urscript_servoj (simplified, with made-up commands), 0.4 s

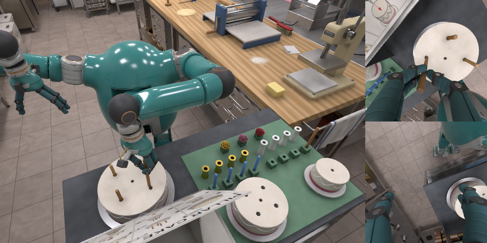R joints 108 96 -56 127 131 -107 -26, 260 -277 297, 0 0 -100, 0 100 0, 126, tips 0 -75 146, 12 74 147, -12 74 147. L joints 109 42 -73 82 -75 101 -51, 475 66 222, 1 5 -100, -44 -90 -5, 0, tips 0 8 145, 12 -6 146, -12 -9 147. Torso joints 486. Base. Camera 854 168 786, -71 4 -71, 8 100 -2
right: servoj([1.8795, 1.6715, -0.9819, 2.2166, 2.2818, -1.8693, -0.4469])
right: rq_move(0)
right: set_thumb([0.000, -0.075, 0.146])
right: set_index([0.012, 0.074, 0.147])
right: set_middle([-0.012, 0.074, 0.147])
left: servoj([1.9070, 0.7380, -1.2660, 1.4388, -1.3102, 1.7545, -0.8925])
left: rq_move(255)
left: set_thumb([0.000, 0.008, 0.145])
left: set_index([0.012, -0.006, 0.146])
left: set_middle([-0.012, -0.009, 0.147])
set_torso([0.486])
set_base([0.000, 0.000, 0.0000])

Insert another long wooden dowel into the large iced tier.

left: servoj([1.8995, 0.7017, -1.2873, 1.3956, -1.3210, 1.7674, -0.9103])
left: set_thumb([0.000, 0.007, 0.145])
left: set_index([0.012, -0.005, 0.145])
left: set_middle([-0.012, -0.007, 0.146])
